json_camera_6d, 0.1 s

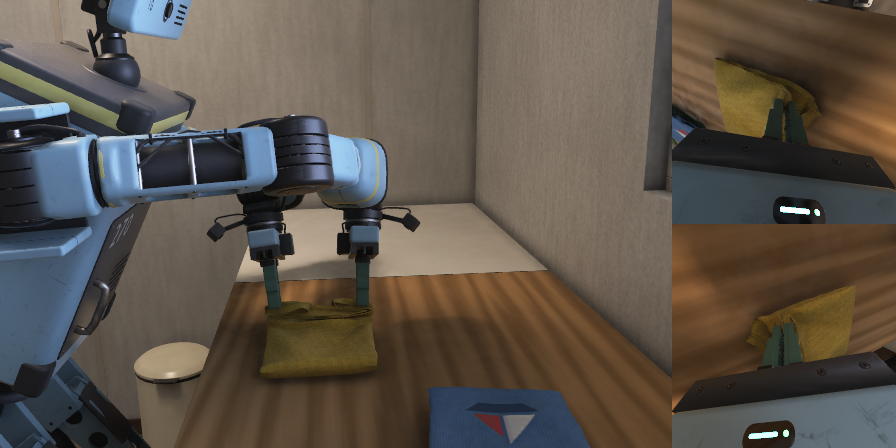R 46 130 1131, -1 99 -13, 2 -13 -99, 4. L -105 134 1126, 15 98 -11, 3 11 99, 6. Base. Camera 1262, -3 -97 -24
{"right": {"position": [0.046, 0.130, 1.131], "rotation": [1.000, 0.016, 0.020, 0.022, -0.125, -0.992], "gripper": 0.004}, "left": {"position": [-0.105, 0.134, 1.126], "rotation": [-0.989, 0.148, 0.014, 0.030, 0.108, 0.994], "gripper": 0.006}, "base": [0.000, 0.000, 0.000]}

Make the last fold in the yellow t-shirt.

{"right": {"position": [0.045, 0.136, 1.139], "rotation": [1.000, 0.013, 0.019, 0.021, -0.124, -0.992], "gripper": 0.000}, "left": {"position": [-0.105, 0.140, 1.133], "rotation": [-0.989, 0.149, 0.014, 0.030, 0.107, 0.994], "gripper": 0.005}, "base": [0.000, 0.000, 0.000]}
